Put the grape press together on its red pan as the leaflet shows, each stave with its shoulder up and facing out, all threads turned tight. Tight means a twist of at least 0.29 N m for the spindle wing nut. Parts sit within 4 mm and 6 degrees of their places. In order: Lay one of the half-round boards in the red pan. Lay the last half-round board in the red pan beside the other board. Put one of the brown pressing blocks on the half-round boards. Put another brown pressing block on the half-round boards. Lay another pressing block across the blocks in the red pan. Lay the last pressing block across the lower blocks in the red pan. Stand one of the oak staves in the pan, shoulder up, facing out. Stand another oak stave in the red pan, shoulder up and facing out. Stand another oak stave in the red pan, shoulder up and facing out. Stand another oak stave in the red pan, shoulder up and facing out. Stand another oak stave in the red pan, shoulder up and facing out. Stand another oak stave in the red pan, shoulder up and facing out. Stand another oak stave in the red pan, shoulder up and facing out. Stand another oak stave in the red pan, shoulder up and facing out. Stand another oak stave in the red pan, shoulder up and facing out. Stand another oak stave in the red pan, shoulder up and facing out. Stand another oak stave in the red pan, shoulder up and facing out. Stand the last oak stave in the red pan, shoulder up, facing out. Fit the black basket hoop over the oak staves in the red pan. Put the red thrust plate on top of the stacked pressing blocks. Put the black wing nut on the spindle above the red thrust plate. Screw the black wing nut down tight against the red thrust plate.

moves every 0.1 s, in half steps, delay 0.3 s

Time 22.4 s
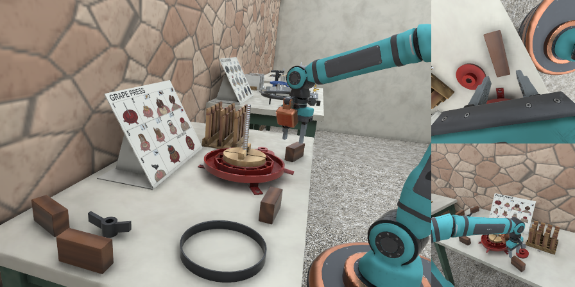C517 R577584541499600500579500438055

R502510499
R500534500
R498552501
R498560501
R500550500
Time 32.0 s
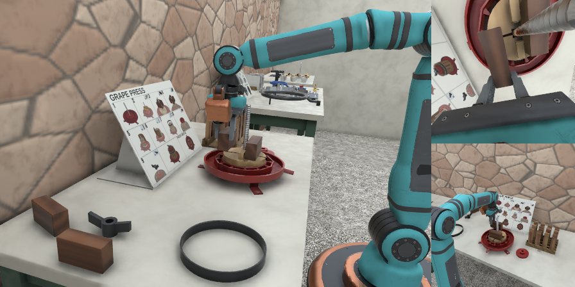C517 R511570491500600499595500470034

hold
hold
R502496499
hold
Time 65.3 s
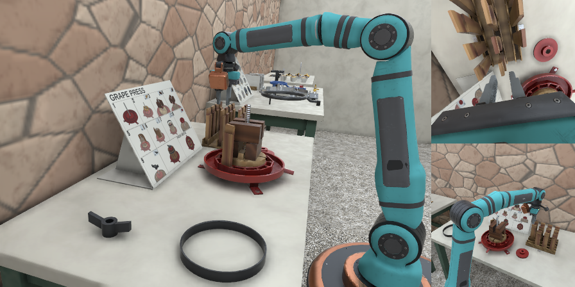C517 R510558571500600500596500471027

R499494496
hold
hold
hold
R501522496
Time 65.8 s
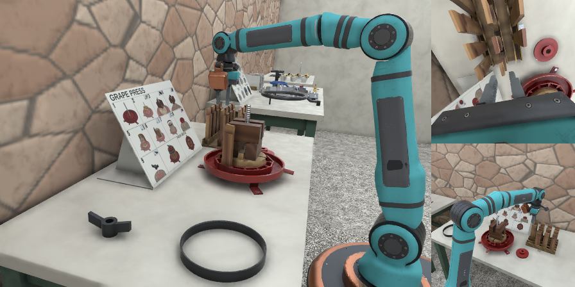C517 R509558571500600500596500470027

R500546494
R500562494
R501560496
R501540497
R501522497501500502473
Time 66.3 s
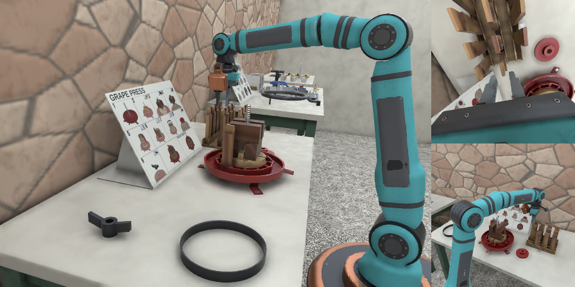C517 R509561571500600500596500470027

hold
hold
hold
R502492499
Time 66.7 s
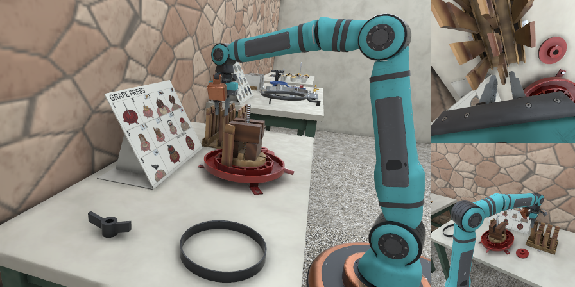C517 R509569571500600500596500470021

R502472499
R501444496500506500500
R499416484500526500500
R496402466500554500500
R493414437500584500500
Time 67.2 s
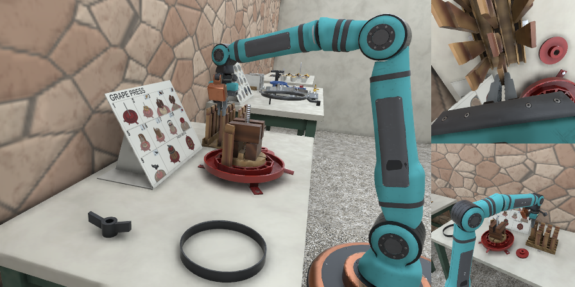C517 R509569571500600500596500470008

R487436410500606500500
R484462387500620500500
R480482375500626500500
R483490371500628500500
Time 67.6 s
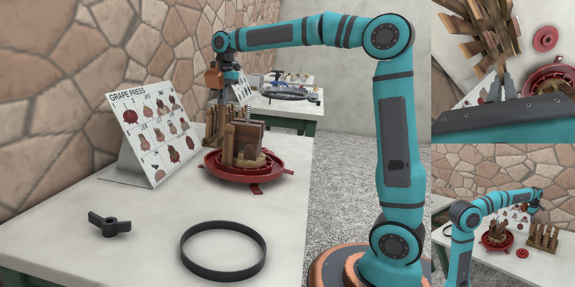C517 R508556567500600500587500450008

R483496371500630500500
R482496371499630502500
R482498371500630502500
R481498371500630502500
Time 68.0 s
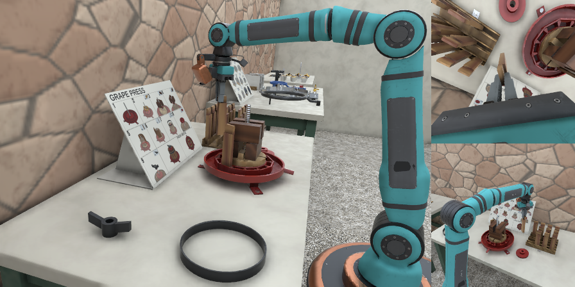C517 R505552549500600500538500408008

R483498369500630500500
R484496369500630500500
R485498372498628501500
R496498380498622501500
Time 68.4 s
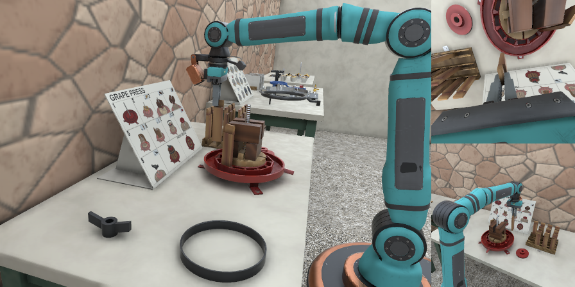C517 R502552529500600500470500405008

R509498392499610501500
R530500424500580500500
R541502457
R536504484
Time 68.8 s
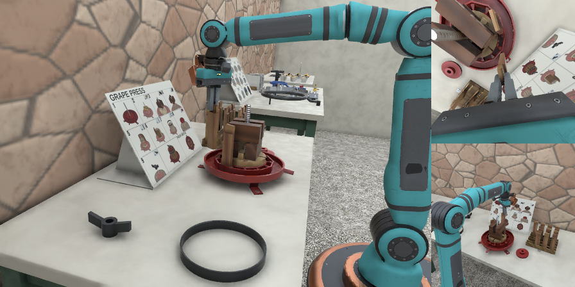C517 R499552510500600500416500446008

hold
hold
hold
R504498499
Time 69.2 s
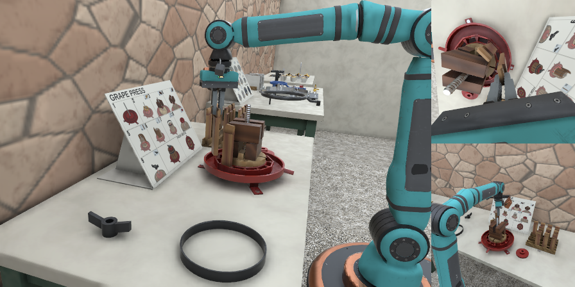C517 R504553500500600501403500477008

hold
R506498499
R514508503
R523520507500500502500
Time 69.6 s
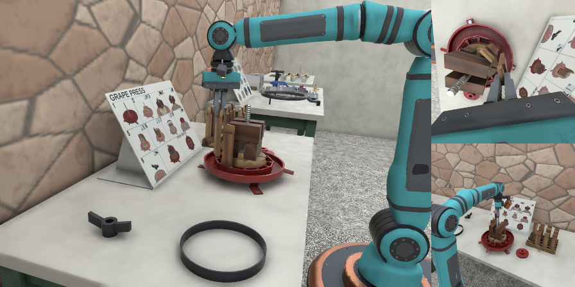C517 R505553500500600500403500478008

R523532505
R518540504
R508540500
R504536501
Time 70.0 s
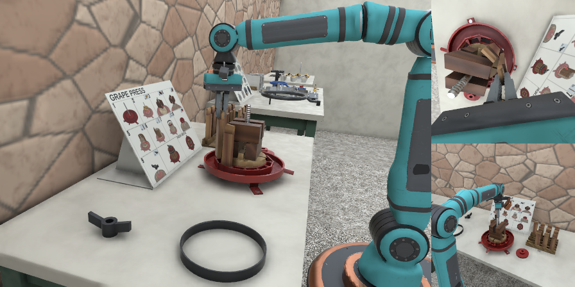C517 R507556501500600500403500478008

R502528498
R502516498
hold
hold
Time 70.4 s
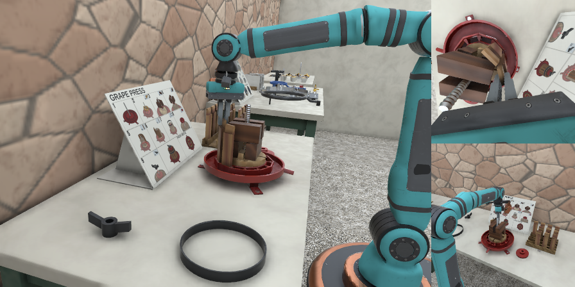C517 R508562501500600500403500478008

hold
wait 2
R502498498500500500510
R502498498500500500506
hold
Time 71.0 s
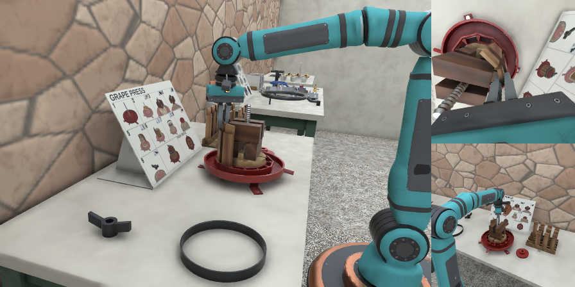C517 R509564501499600501403499478008

R500498500
R500484500
R500458500
R501428504500492500500
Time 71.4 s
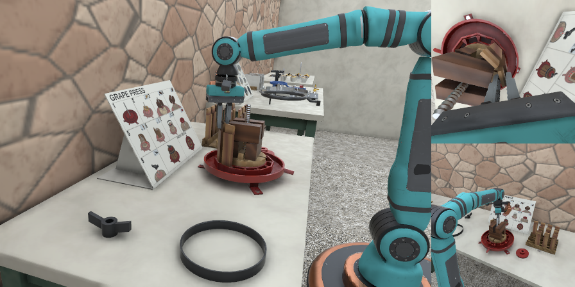C517 R509564501499600501403500478014

R502406511500478500500
R496406534500452500500
R491424566500420500500
R484454598500394500500
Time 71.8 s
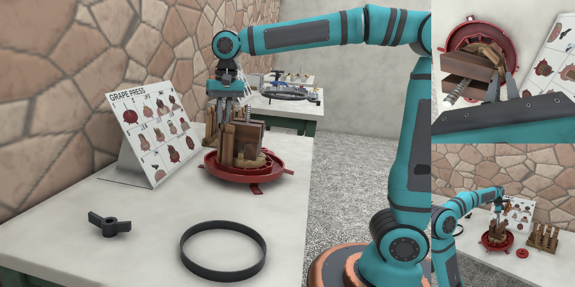C517 R508558501499600501403500476014

R481484619500378500500
R479506627500372500513
R480518631500370500500
R480520631502368499500
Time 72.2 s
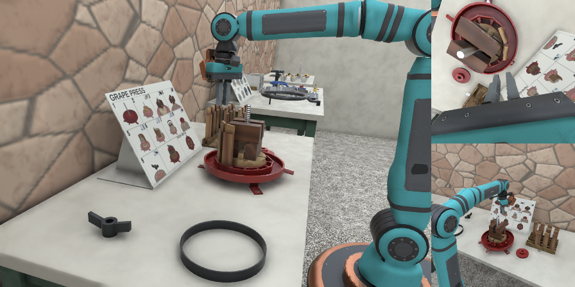C517 R507547511499600500421499439014

R479522633502368499500
R480522632502368499500
R480522631500368500500
R481522631500368500500
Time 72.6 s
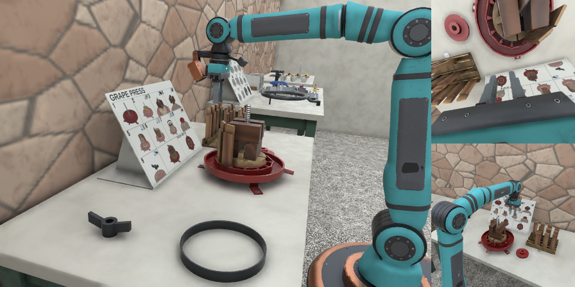C517 R503550531500600499479499402027

R479522631501368502500
R479522628502372501500
R481520622502378501500
R483518608501398501500
